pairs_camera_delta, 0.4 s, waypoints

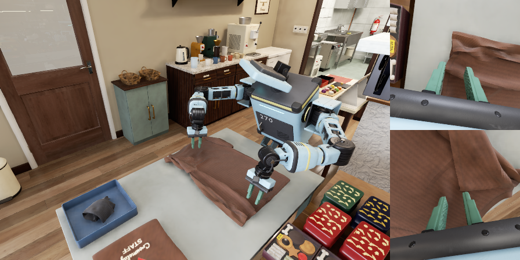R 7 95 1280, -5 88 48, -98 5 -19, 28. L 255 300 941, -21 92 34, -65 -39 65, 34. Base. Camera 1649, 0 -86 -51

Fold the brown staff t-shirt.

R: position x=-18 y=+55 z=+21 rotation rx=+2.3 ry=+1.7 rz=-2.9 | L: position x=-42 y=+80 z=-4 rotation rx=+4.1 ry=+2.2 rz=-3.6 | base forward=+0 left=+0 turn_left=+0.0
